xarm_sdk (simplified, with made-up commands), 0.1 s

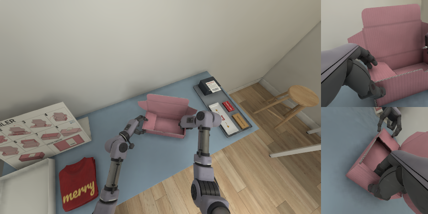R 519 -107 44, 11 2 -99, 3 100 2, 3, tips 15 34 123, 21 53 125, 5 53 125, -12 42 56, -27 39 52. L 490 147 72, 37 -54 -75, -90 -1 -44, 58, tips 15 -10 124, 24 -83 125, 5 -84 125, -11 -40 66, -27 -38 59. Base. Camera 227 9 795, 49 7 -87, 14 -99 0
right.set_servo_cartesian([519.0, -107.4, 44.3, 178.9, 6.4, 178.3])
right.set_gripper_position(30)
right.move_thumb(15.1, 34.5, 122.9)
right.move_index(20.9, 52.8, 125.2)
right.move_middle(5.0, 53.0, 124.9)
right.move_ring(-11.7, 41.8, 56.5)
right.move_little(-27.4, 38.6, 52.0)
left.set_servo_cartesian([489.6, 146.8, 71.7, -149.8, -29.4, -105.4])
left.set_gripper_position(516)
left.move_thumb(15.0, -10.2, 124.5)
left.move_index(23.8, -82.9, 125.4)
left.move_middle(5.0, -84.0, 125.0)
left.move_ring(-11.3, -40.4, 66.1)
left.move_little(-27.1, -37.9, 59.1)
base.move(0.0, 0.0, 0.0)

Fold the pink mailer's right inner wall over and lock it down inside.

right.set_servo_cartesian([514.3, -109.2, 39.9, 179.5, 6.1, 178.4])
right.set_gripper_position(0)
right.move_thumb(19.2, 61.4, 110.9)
right.move_index(19.9, 35.9, 117.5)
right.move_middle(5.0, 37.0, 115.9)
right.move_ring(-11.6, 42.2, 55.7)
right.move_little(-27.3, 39.4, 50.8)
left.set_servo_cartesian([480.0, 144.9, 51.1, -154.2, -30.3, -103.3])
left.set_gripper_position(385)
left.move_thumb(15.1, -10.3, 124.5)
left.move_index(23.3, -82.5, 125.4)
left.move_middle(5.0, -57.8, 120.2)
left.move_ring(-11.4, -40.4, 66.2)
left.move_little(-27.1, -37.8, 58.7)
